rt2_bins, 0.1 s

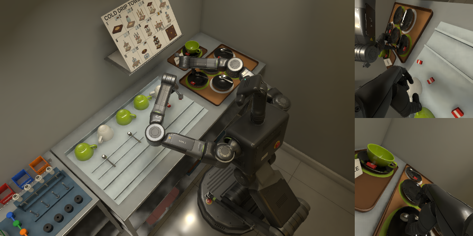R 668 -222 59, 0 -24 -97, 0 -97 24, 25, tips 16 19 107, 16 75 108, 6 43 74, -10 40 66, -22 39 60. L 593 121 120, 35 32 -88, -13 95 29, 15, tips 17 -26 107, 17 -68 108, 7 -43 74, -10 -40 66, -21 -39 59. Base. Camera -191 740 1284, 43 -39 -81, -66 -75 0

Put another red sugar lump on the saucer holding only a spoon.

0 128 129 121 128 127 128 188 128 128 128 128 128 128 128 128 128 128 128 128 128 128 128 127 144 123 117 134 129 210 128 128 128 128 128 128 128 128 128 128 128 128 128 128 128 128 128 128
